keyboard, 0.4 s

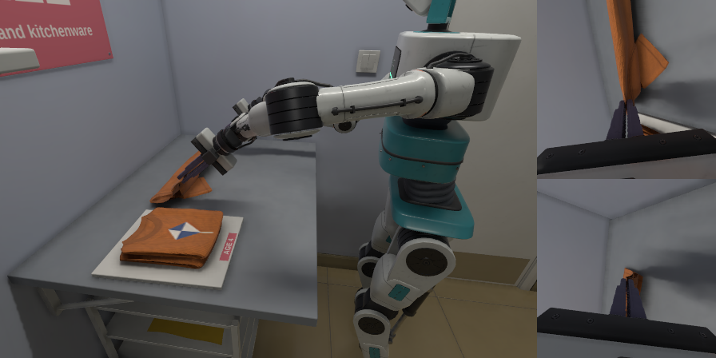R -188 410 1122, -77 62 13, 61 78 -10, 4. L -253 408 738, -74 66 12, 65 75 -11, 5. Base. Camera 503, 1 49 87, 100 -1 0

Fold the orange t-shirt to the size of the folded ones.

R> d22 f23 s4 l2 z2 L> d22 f23 s4 l1 z2
